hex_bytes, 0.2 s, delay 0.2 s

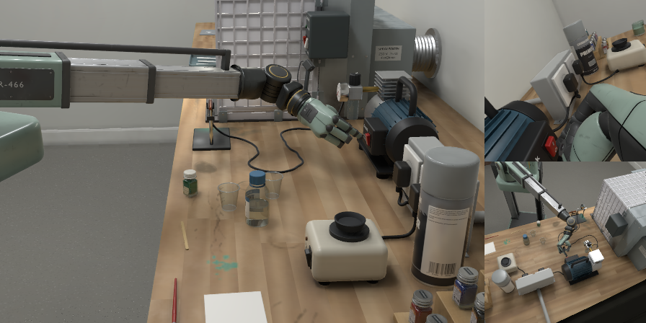R 256 464 1255, 85 53 4, 5 0 -100, 0, tips 21 44 81, 17 47 124, 6 43 75, -10 40 66. Camera 1442, 0 39 92, 100 1 0

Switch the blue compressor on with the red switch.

82D7FF810800800800FFF800800800800800800800800800800800800
